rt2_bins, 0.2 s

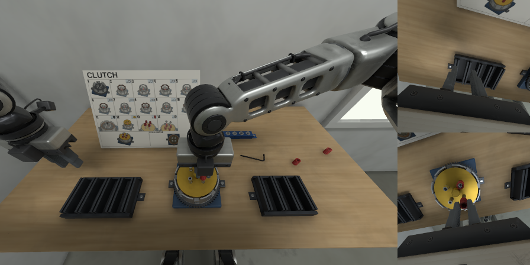R 282 -12 977, 0 0 -100, 1 -100 0, 17. L 310 360 982, 0 0 -100, 0 -100 0, 30. Base. Head 0 47. Camera 120 0 1310, 68 0 -73, 0 -100 0

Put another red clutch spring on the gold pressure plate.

0 129 128 123 128 128 130 255 128 128 128 128 128 128 185 128 128 128 128 128
